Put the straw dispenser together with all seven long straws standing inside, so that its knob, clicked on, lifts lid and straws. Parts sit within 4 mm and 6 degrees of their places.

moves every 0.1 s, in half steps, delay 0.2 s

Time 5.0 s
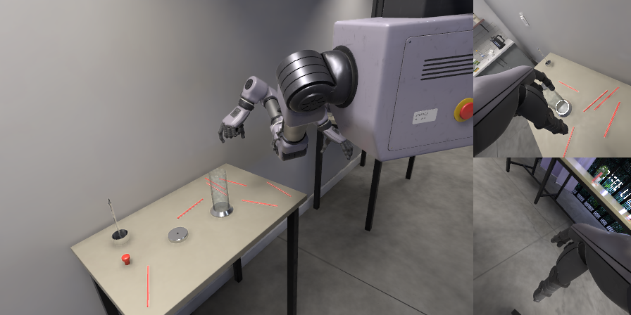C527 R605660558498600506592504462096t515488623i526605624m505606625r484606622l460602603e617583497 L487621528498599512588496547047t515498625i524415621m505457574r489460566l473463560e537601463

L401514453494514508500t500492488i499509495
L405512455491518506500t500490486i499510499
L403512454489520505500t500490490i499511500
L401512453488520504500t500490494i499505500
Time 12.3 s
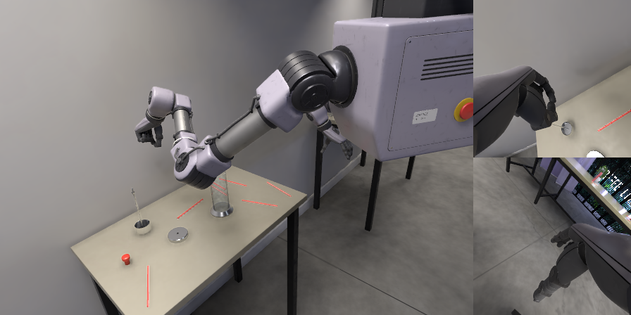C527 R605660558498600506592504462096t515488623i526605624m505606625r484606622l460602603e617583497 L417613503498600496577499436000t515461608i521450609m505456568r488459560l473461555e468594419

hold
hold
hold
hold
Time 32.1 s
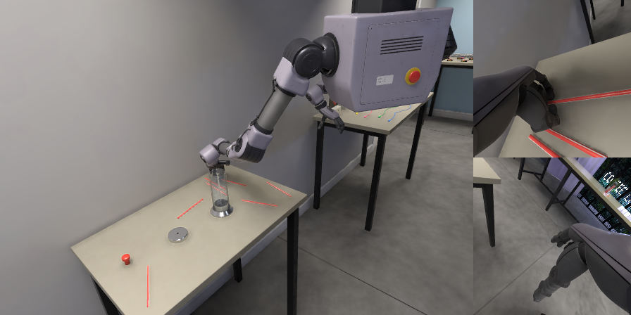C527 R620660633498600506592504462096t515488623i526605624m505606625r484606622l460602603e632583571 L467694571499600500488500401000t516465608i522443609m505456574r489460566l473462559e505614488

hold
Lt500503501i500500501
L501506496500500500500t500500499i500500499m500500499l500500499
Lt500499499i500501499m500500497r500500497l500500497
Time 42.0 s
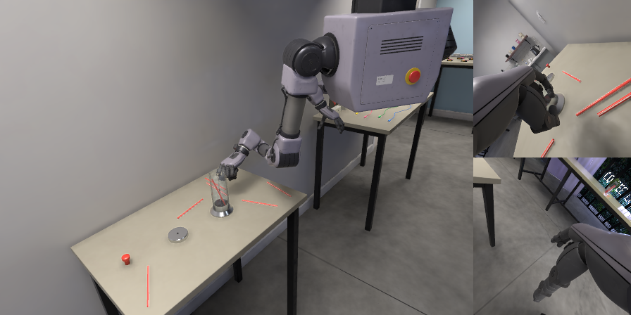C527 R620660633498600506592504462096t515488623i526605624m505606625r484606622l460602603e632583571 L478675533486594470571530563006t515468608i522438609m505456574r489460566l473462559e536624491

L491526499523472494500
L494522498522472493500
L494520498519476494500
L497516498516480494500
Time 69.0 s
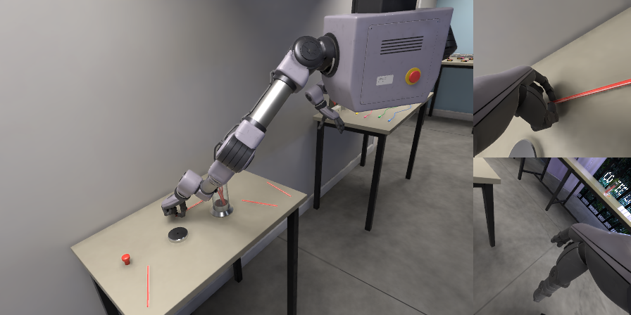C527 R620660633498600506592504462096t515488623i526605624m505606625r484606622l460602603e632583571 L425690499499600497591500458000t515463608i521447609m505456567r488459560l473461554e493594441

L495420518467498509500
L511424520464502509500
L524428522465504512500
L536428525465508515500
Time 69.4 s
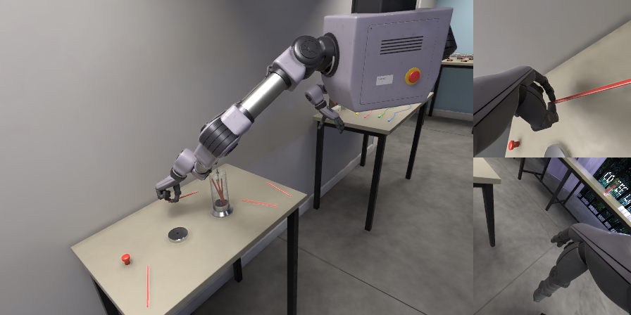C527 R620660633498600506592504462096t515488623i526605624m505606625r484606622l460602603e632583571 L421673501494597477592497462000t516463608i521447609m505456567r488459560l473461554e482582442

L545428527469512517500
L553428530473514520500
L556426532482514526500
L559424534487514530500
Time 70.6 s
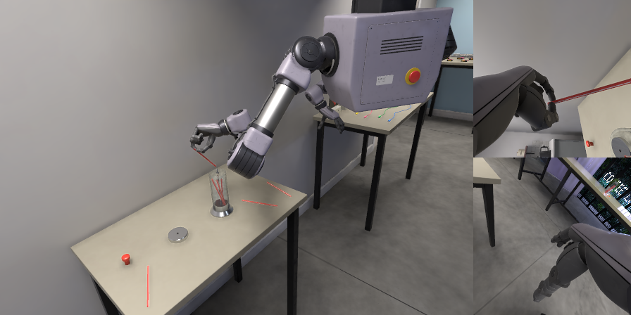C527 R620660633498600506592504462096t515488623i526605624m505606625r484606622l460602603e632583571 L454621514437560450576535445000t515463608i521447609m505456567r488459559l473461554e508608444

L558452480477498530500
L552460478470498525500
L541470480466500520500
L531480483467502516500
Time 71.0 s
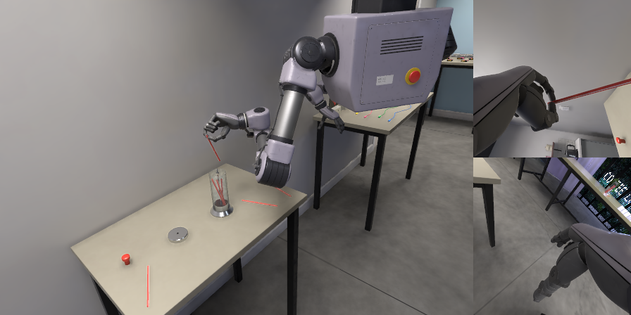C527 R620660633498600506592504462096t515488623i526605624m505606625r484606622l460602603e632583571 L466609511428540444569544442000t516463608i521447609m505456567r488459559l473461554e522615445

L522488486470502511500
L515492489473502508500
L509496494480504503500
L505500496489502502500
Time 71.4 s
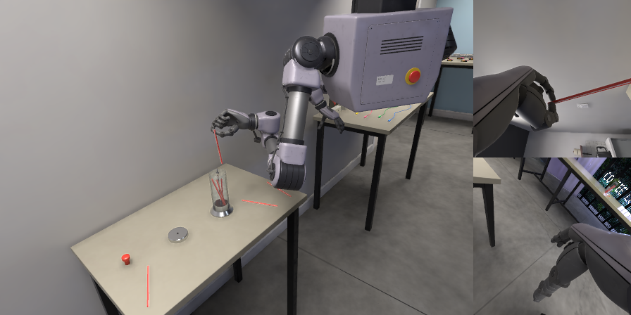C527 R620660633498600506592504462096t515488623i526605624m505606625r484606622l460602603e632583571 L473604506424517438563537432000t516463608i521447609m505456567r488459559l473461554e531616441

hold
L500500500
hold
hold
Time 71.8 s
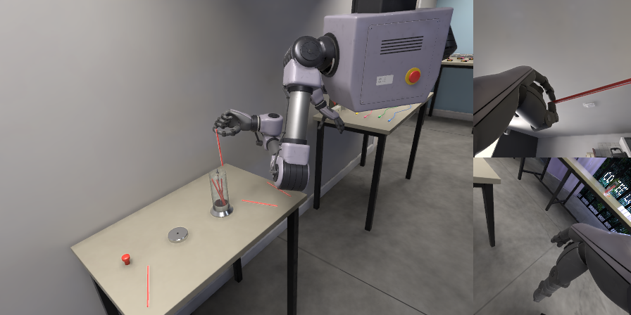C527 R620660633498600506592504462096t515488623i526605624m505606625r484606622l460602603e632583571 L474603505422509437562531428000t516463608i521447609m505456567r488459559l473461554e533615439

hold
L501502498498500503500
L504506498495500507500
L504522498493500510500
L504540498493500510500
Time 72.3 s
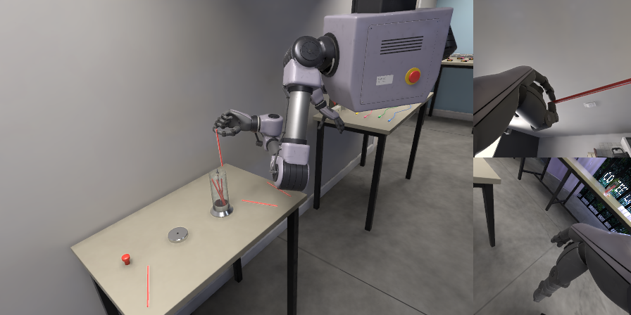C527 R620660633498600506592504462096t515488623i526605624m505606625r484606622l460602603e632583571 L475603505422506437561532427000t516463608i521447609m505456567r488459559l473461554e534615439

L502562497495500507500t500497499r500500499l500500499
L501578498
L500586500
L500588500
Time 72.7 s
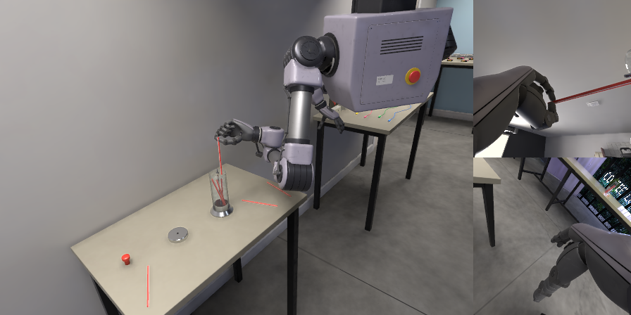C527 R620660633498600506592504462096t515488623i526605624m505606625r484606622l460602603e632583571 L475613505422500437559532426000t515462608i521447609m505456567r488459559l473461554e536615438

L500586500
L500582500
L500570500
L500558500t500498500
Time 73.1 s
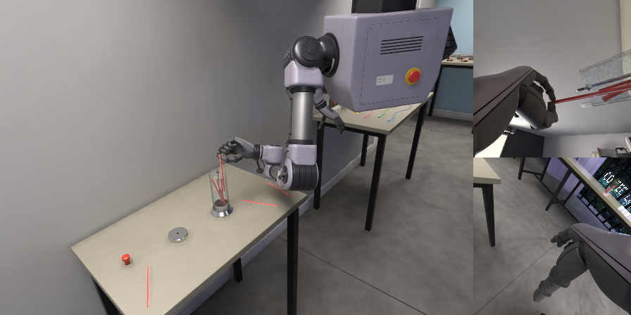C527 R620660633498600506592504462096t515488623i526605624m505606625r484606622l460602603e632583571 L475632505422499437559532426000t515462608i521447609m505456567r488459559l473461553e540617440

L498542499t500499500i500501500
L500524500t500501500i500499500
L500510500
Lt500501500i500499500
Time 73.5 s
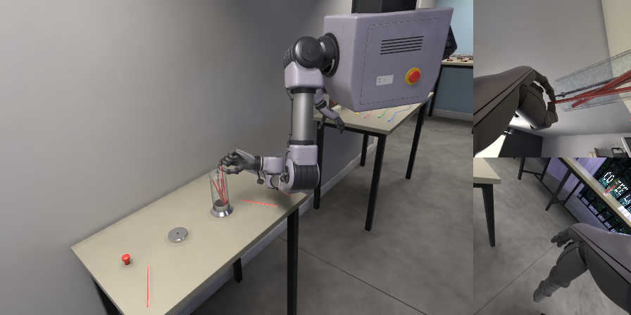C527 R620660633498600506592504462096t515488623i526605624m505606625r484606622l460602603e632583571 L475643505422499437559532426000t514462608i521447610m505456567r488459559l473461553e542618444

Lt500502500i500499500
Lt500503500i500497500
Lt500504500i500495500m500500501r500500501l500500501
Lt501502500m500500504r500501504l500501503
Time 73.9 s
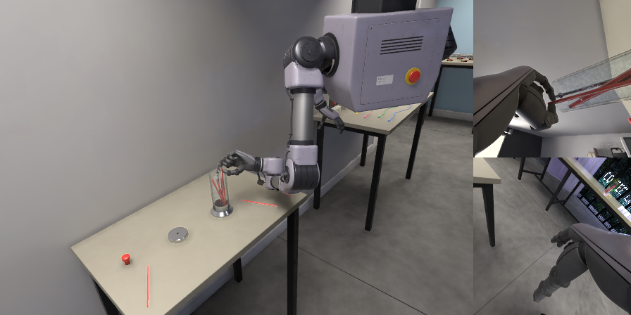C527 R620660633498600506592504462096t515488623i526605624m505606625r484606622l460602603e632583571 L475644505422500437559532426000t514464608i522445610m505456567r488459559l473461553e542619445

Lt501501500i500497500m500500505r500501505l500501505
Lm500500505r500501505
Lm500500504r500500504l500500503
hold
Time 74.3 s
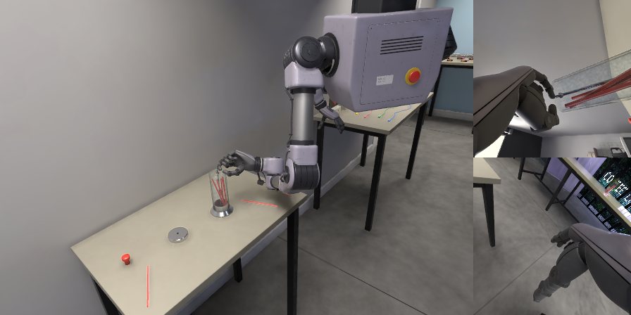C527 R620660633498600506592504462096t515488623i526605624m505606625r484606622l460602603e632583571 L475644505422500437559532426003t515467608i522440610m505457571r489460563l473462557e542619444

Ll500500501
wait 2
L500490500
L500478500
L500468500
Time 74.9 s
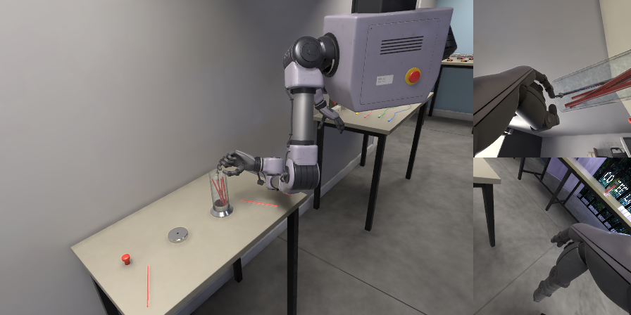C527 R620660633498600506592504462096t515488623i526605624m505606625r484606622l460602603e632583571 L475644505422500437559532426004t515467608i522440610m505457574r489460566l473462559e542619444

L500460500
L500464500
L500474500499500502500
L500486500
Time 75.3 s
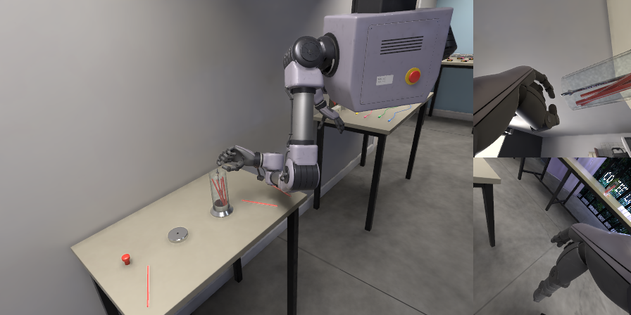C527 R620660633498600506592504462096t515488623i526605624m505606625r484606622l460602603e632583571 L475637505422500437559532426004t515467608i522440610m505457574r489460566l473462559e541618442

hold
hold
hold
B496501500
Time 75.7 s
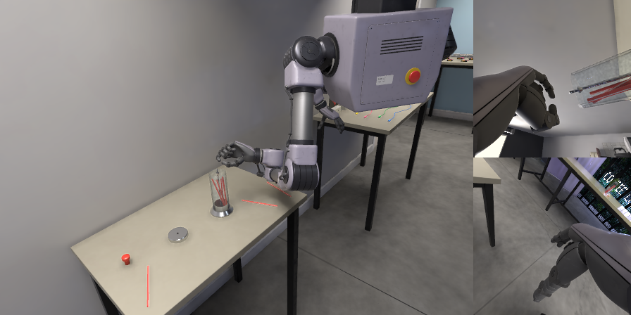C527 R620660633498600506592504462096t515488623i526605624m505606625r484606622l460602603e632583571 L475634505422499437559532426004t515467608i522440610m505457574r489460566l473462559e541617441

B485504500
B471507500
B458510501
B448513501
B444514500
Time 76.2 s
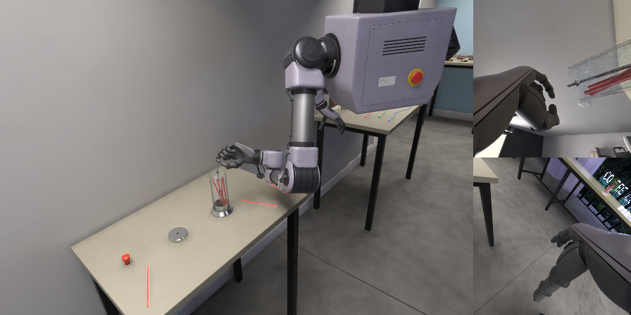C527 R620660627498600506592504462096t515488623i526605624m505606625r484606622l460602603e632583565 L475633499422499437559532426004t515467608i522440610m505457574r489460566l473462559e540617435

B445513500
B451511501
B462509501
B477506500
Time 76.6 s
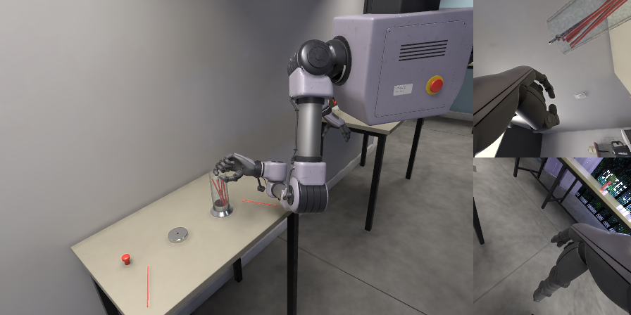C527 R618660603498600506592504462096t515488623i526605624m505606625r484606622l460602603e631583542 L474634474422499437559532426004t515467608i522440610m505457574r489460566l473462559e540617411

hold
hold
hold
hold
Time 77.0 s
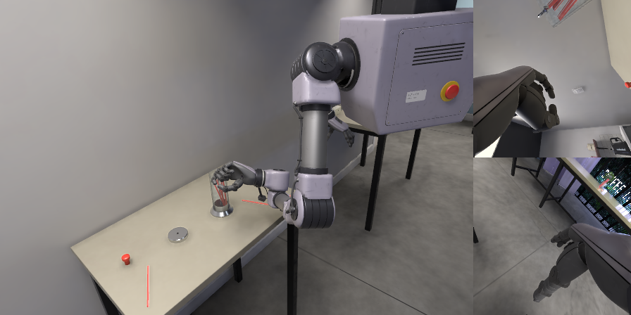C527 R618660590498600506592504462096t515488623i526605624m505606625r484606622l460602603e630583529 L474634462422499437559532426004t515467608i522440610m505457574r489460566l473462559e539617399

hold
hold
Lt500501500
L495504494504498498500t500502500i500498500
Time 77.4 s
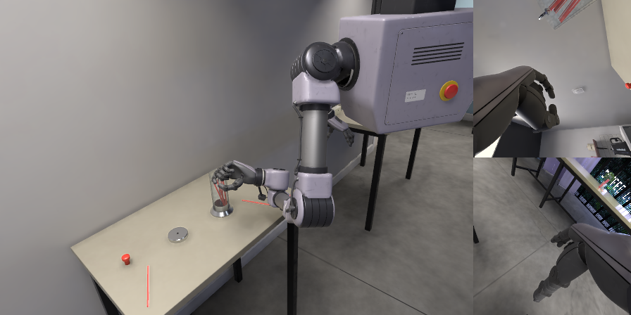C527 R618660592498600506592504462096t515488623i526605624m505606625r484606622l460602603e630583530 L474634463422499437559532426004t515467608i522440610m505457574r489460566l473462559e539617400

L489510488508496496500
L480516476513492495500
L473524466520490492500
L464530458525486488500
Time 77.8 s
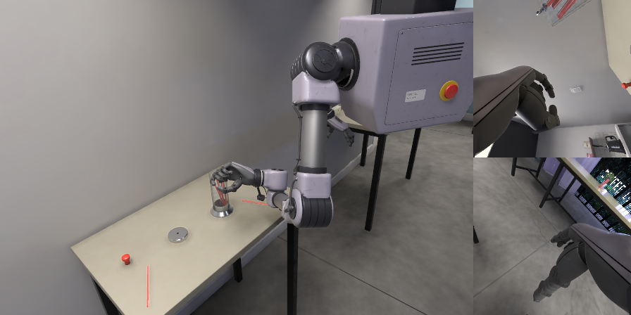C527 R618660592498600506592504462096t515488623i526605624m505606625r484606622l460602603e630583530 L472635461424503436562534429006t515468608i522438610m505457574r489460566l473462559e538617399

L460534452529484486500
L458538449531484487500
L458538449531482487500
L458536449531482487500
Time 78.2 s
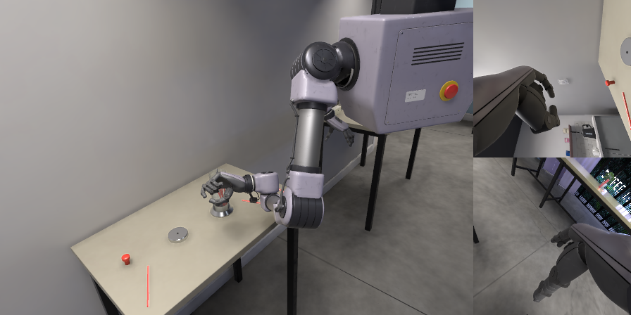C527 R618660592498600506592504462096t515488623i526605624m505606625r484606622l460602603e630583530 L465643451432523431571541443007t515469608i522438610m505457574r489460566l473462559e532615397

L458536449530480489500
L458536449530480489500
L458536451531480490500
L457536450530480492500
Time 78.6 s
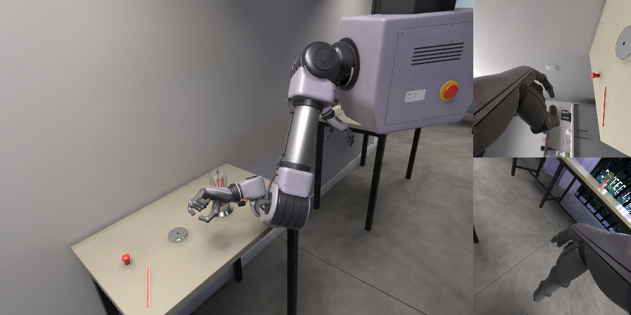C527 R618660592498600506592504462096t515488623i526605624m505606625r484606622l460602603e630583530 L456652440444544429582545464007t515469608i522438610m505457574r489460566l473462559e523610393

L458536451530480492500
L458536451530480492500
L458534451529480493500
L461534451529478493500
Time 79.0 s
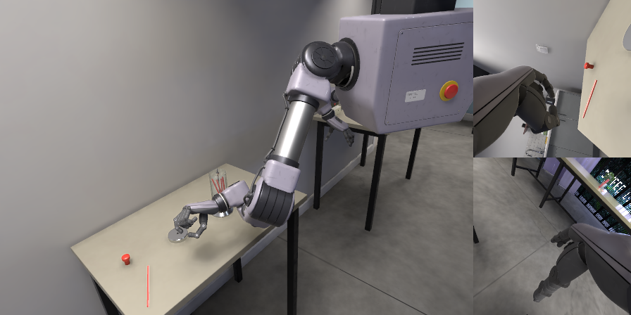C527 R618660592498600506592504462096t515488623i526605624m505606625r484606622l460602603e630583530 L446661428460565436589545490007t515469608i522438610m505457574r489460566l473462559e510601389

L463534452527478492500
L463532455530478492500
L466532454529478493500
L468532455527478492500
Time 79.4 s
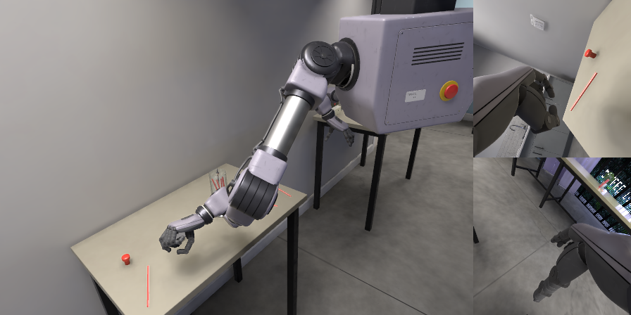C527 R618660592498600506592504462096t515488623i526605624m505606625r484606622l460602603e630583530 L439669419472578444591541511007t515469608i522438610m505457574r489460566l473462559e503595387

L469530457527478492500
L469528457529478493500
L472528456529478493500
L475528458530480492500
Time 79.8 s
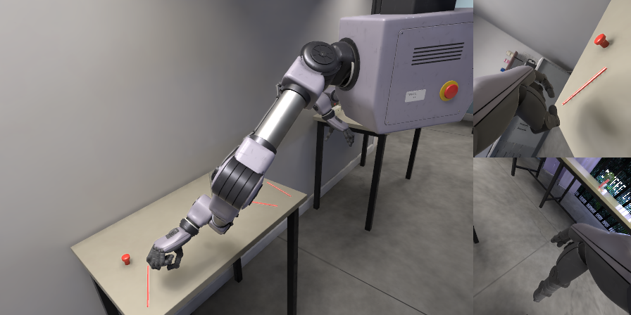C527 R618660592498600506592504462096t515488623i526605624m505606625r484606622l460602603e630583530 L432676410484590458589531534007t515469608i522438610m505457574r489460566l473462559e495587386

L475526458530480492500
L474522457532480493500
L474520460531482495500
L477514467528486495500
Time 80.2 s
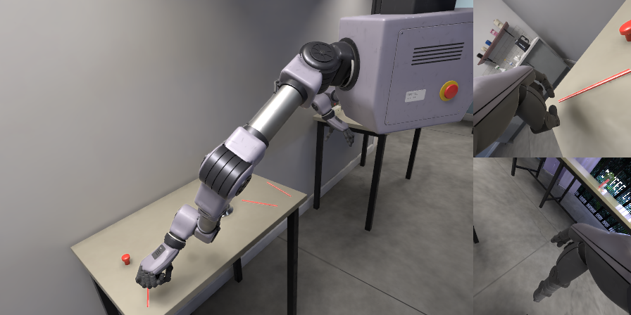C527 R618660592498600506592504462096t515488623i526605624m505606625r484606622l460602603e630583530 L427682401495597478583517553007t515469608i522438610m505457574r489460566l473462559e490579385

L482512473523490494500
L487506481517492497500
L492502487508496499500
L496502495503498500500
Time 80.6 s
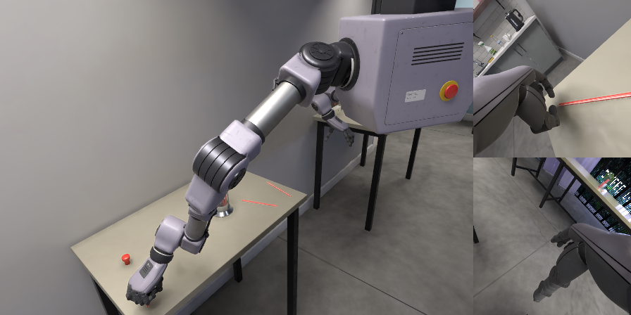C527 R618660592498600506592504462096t515488623i526605624m505606625r484606622l460602603e630583530 L423686395500600497578502563007t515469608i522438610m505457574r489460566l473462559e487575385

hold
hold
hold
hold
hold
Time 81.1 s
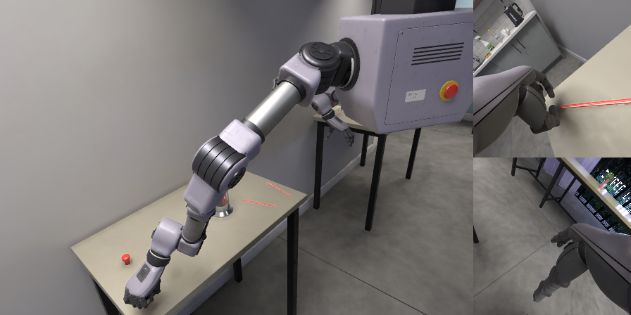C527 R618660592498600506592504462096t515488623i526605624m505606625r484606622l460602603e630583530 L422686394500600500577500564007t515469608i522438610m505457574r489460566l473462559e487574385

L498508506500502500500
L495520511
L495532514500502500500
L496538512500502500500t500498500i500502500
L498532506t500494500i499505500
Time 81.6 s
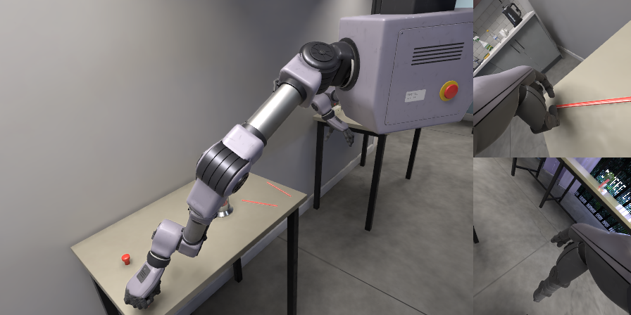C527 R618660592498600506592504462096t515488623i526605624m505606625r484606622l460602603e630583530 L421689396500600500577500563007t515469608i522438610m505457574r489460566l473462559e489578386

L499522502
Li499505500
Li499505500
Lt500498500
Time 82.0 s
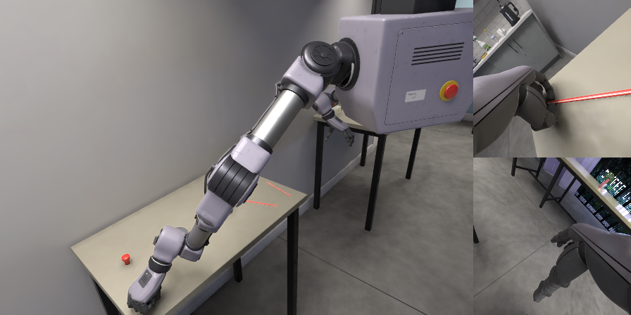C527 R618660592498600506592504462096t515488623i526605624m505606625r484606622l460602603e630583530 L421694397500600500578500563000t515464608i522443609m505457574r489460566l473462559e493587389

Lt500502500i500500501
Lt501500499i500501499m500500499r500500499
Lt501499499m500500497r500500497l500500498
Lt501497499i500503499
L502502501m500500497r500500497l500500497
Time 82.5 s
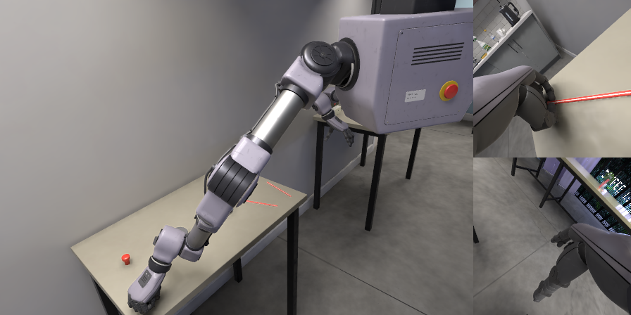C527 R618660592498600506592504462096t515488623i526605624m505606625r484606622l460602603e630583530 L421694397500600500578500563000t515464608i522446609m505457574r489460566l473462559e493587389

Lm500500497r500500497
Lm500500497l500500498
L502500501m500500497r500499497l500499498
L502494504t500497499
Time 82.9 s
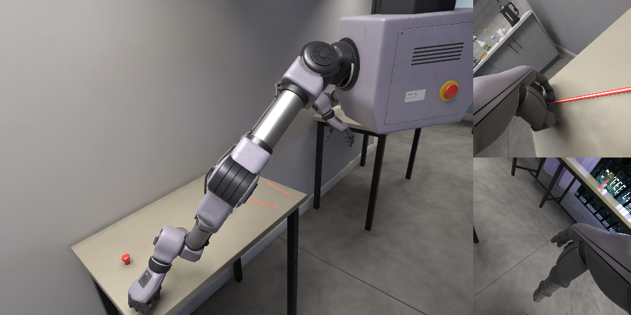C527 R618660592498600506592504462096t515488623i526605624m505606625r484606622l460602603e630583530 L421694397500600500578500563000t516463607i521447609m505456569r489459561l473462556e493587389

L501482508497500500500
L499464522489502502500m500499499l500499499
L500452534480504503500i500503498
L503442551475508504500
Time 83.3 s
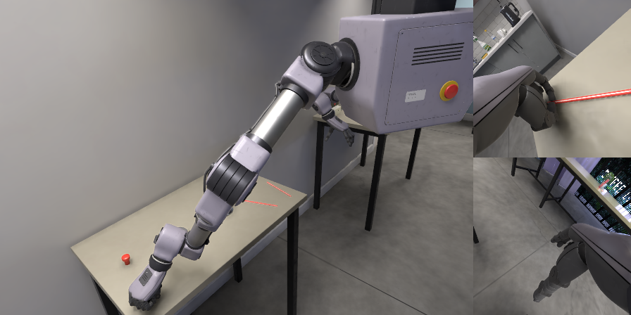C527 R618660592498600506592504462096t515488623i526605624m505606625r484606622l460602603e630583530 L421693398500600499578501563000t515462607i521447609m505456567r488459559l473461554e492585388

L504436564469512505500
L507434571467516506500
L509434575467520506500
L510432573468522507500
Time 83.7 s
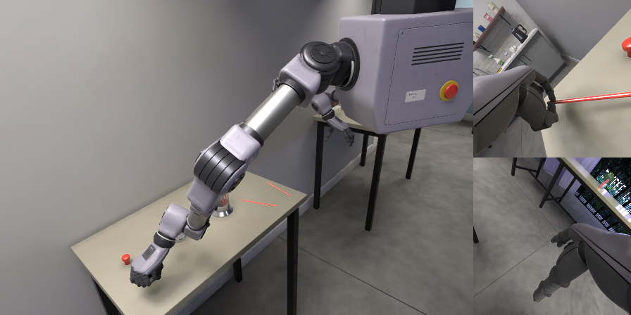C527 R618660592498600506592504462096t515488623i526605624m505606625r484606622l460602603e630583530 L422679409495598479582516555000t515462607i521447609m505456566r488458559l472461554e485578391

L510432573469522505500
L512430574469524505500
L514430574471526507500
L517428573471526507500
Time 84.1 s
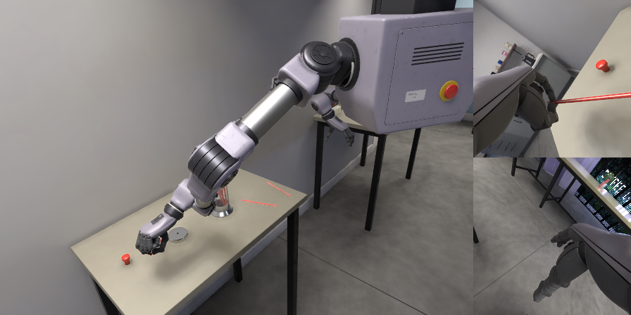C527 R618660592498600506592504462096t515488623i526605624m505606625r484606622l460602603e630583530 L423666422487591461587530539000t515462607i521447609m505456566r488458559l472461554e483578393

L520428573471524507500
L523428572471524507500
L525424572471524507500
L530422572471524507500
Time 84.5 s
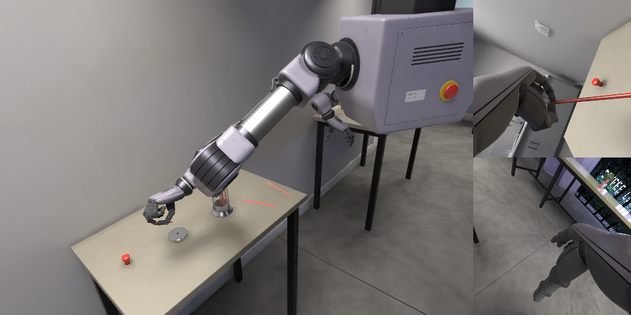C527 R618660592498600506592504462096t515488623i526605624m505606625r484606622l460602603e630583530 L426650437474580446591540515000t515462607i521447609m505456566r488458559l472461554e484583397

L534424570469524505500
L541428570468522507500
L545432568468522507500
L549436569468522507500
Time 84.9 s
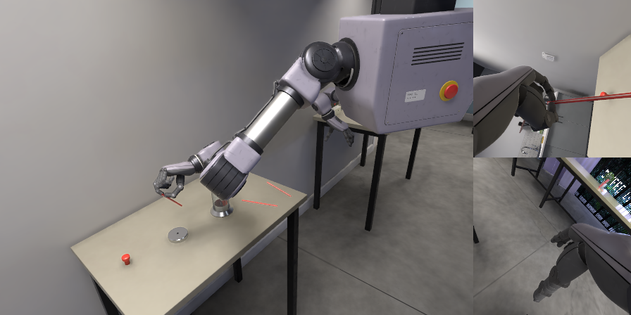C527 R618660592498600506592504462096t515488623i526605624m505606625r484606622l460602603e630583530 L432633452460566436589544489000t515462607i521447609m505456566r488458559l472461554e488592402

L551440567467522509500
L555446568467522509500
L554452565467522509500
L556458566469524510500
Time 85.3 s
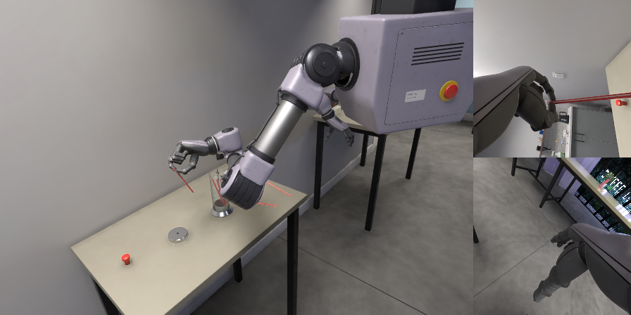C527 R618660592498600506592504462096t515488623i526605624m505606625r484606622l460602603e630583530 L443616468444545430582543463000t515462607i521447609m505456566r488458559l472461554e503610414

L558462567470526511500
L561470570472526512500
L560476571476528513500
L560482571480532511500
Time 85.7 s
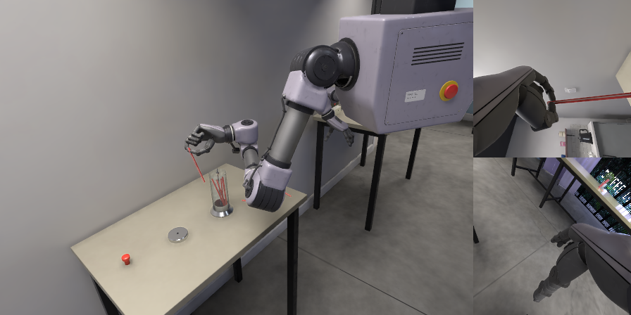C527 R618660592498600506592504462096t515488623i526605624m505606625r484606622l460602603e630583530 L455607482430526434571538440000t515462607i521447609m505456566r488458559l472461554e519620423

L561488570481534509500
L555496561485532507500
L546500552491530506500
L531502536495522504500
